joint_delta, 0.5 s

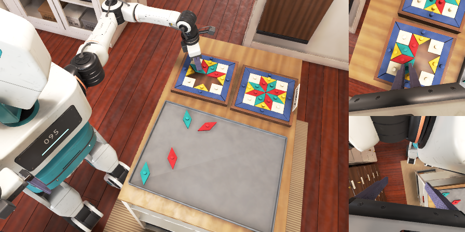R joints 123 50 -69 135 -41 104 -85, 213 -181 226, 0 0 -100, 0 100 0, 128. L joints 96 119 -89 108 -99 84 31, 257 643 49, 19 17 -97, 67 -75 0, 13. Torso joints 312. Base. Camera 599 -67 936, -28 42 -86, 83 56 1

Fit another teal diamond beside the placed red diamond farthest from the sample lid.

L495505484501496479499495
